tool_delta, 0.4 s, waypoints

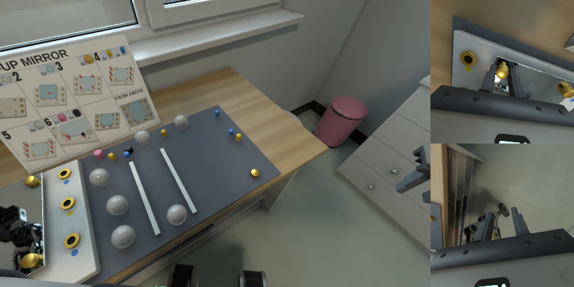R 404 353 154, 0 100 0, 89 0 -45, 36. L -628 444 144, 0 100 0, 79 0 61, 24. Base. Head 5 52. Camera 509, 0 79 62, 100 0 0

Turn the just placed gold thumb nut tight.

R500500500 L499501499500500499510 B500500500
